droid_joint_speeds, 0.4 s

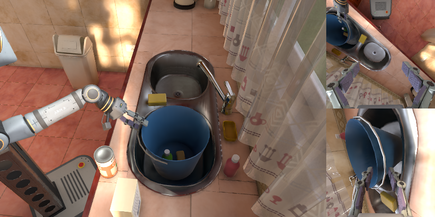R joints -27 4 119 -34 -60 -30, 410 -343 986, 54 -50 -68, -43 53 -73, 42. L joints 109 -22 5 8 -113 24, 607 -19 1423, 0 0 -100, 0 100 0, 106. Torso joints 913. Camera 146 -854 1708, 40 54 -74, 80 -60 0

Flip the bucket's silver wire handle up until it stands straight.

[0.04, 0.06, -0.01, 0.06, -0.06, 0.01, 0.71, 0.00, 0.00, -0.01, 0.00, 0.00, 0.00, 0.00, 0.000]
